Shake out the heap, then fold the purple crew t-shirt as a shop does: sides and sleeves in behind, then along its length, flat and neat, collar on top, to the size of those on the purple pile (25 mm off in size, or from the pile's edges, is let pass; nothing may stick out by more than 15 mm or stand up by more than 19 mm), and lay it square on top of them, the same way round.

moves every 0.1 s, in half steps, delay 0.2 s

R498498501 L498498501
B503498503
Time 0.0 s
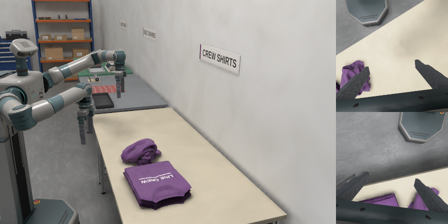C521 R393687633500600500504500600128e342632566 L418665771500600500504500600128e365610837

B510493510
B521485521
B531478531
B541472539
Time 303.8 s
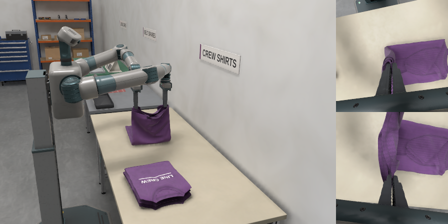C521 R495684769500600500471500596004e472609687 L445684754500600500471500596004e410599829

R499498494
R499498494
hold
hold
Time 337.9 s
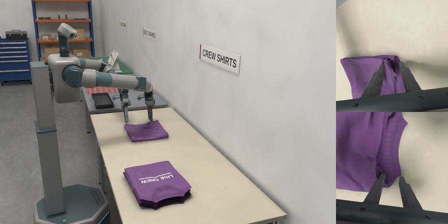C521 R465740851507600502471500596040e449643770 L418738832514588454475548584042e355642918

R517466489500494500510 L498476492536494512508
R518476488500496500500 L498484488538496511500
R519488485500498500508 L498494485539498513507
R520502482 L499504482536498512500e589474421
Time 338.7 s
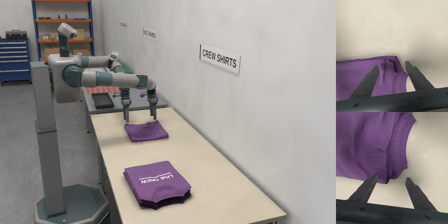C521 R471734847507600502467500594078e451639766 L418735828503600492467508594074e379630902

L498500497508500502500
L497500499
R497498499
hold
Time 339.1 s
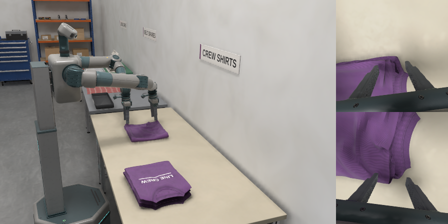C521 R472735846507600502467500594078e452640765 L418736827500600500467500594074e385629894

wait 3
L497500499
hold
hold
R499502498 L497502499
R499508498497500499503 L497508499497500499500
R497518499 L497516499495500498500
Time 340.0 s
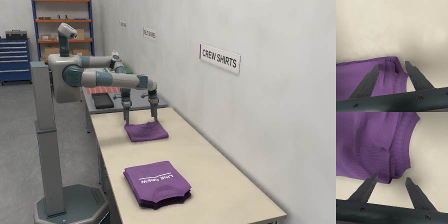C521 R472735846507600502467500594078e452640765 L418737827500600501467499594074e386629894

R497524499495500498500 L499522498
R497530499495500498500 L499526498494500497500
R496532497494500497500 L499528498494500497500
R498532497 L499528498494500497500
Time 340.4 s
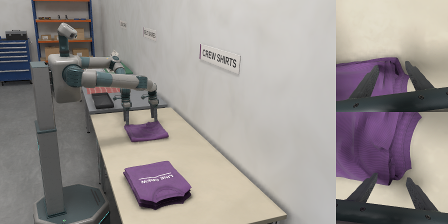C521 R472738846507600500467502594081e451641767 L418739827500600498467502594074e385631895

R496530497495500496503 L499528498494500497500
R499526498496500497500 L499522498
R499520498496500497500 L499518498
R499512498497500499500 L499510498497500499500
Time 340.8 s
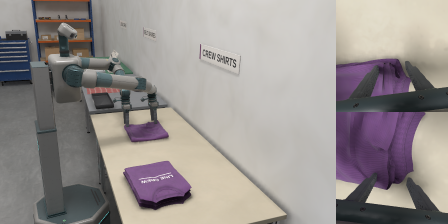C521 R472744846509600497467506594084e448645770 L418744827502600495467506594074e383635896

hold
hold
hold
hold
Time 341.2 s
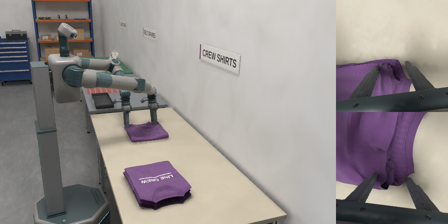C521 R472746846509599496467507594084e447647772 L418746827502600493467507594074e382637897

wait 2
R499500498 L499500498
R499504498 L498502497
R498506497
R498506497 L499502498
R498506497
R499506498 L499502498
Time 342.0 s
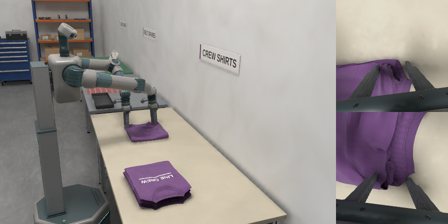C521 R472747846509599495467507594084e446647772 L418746827502600493467507594074e382638897

hold
hold
L499502498
R498502497500500500490 L499502498500500500492
